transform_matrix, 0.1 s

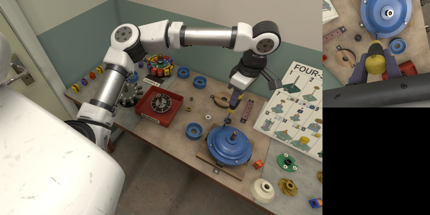R 689 -262 1033, -1 0 -100, -97 23 1, 30. Base. Camera 199 -266 1499, 54 34 -77, 53 -85 -1
matrix: -0.229 -0.973 -0.008 0.689 -0.973 0.229 0.000 -0.262 0.001 0.008 -1.000 1.033; gripper: 0.030
base: 0.000 0.000 0.000

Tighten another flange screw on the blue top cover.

matrix: 0.288 -0.958 -0.008 0.688 -0.958 -0.288 0.009 -0.262 -0.010 0.005 -1.000 1.033; gripper: 0.020
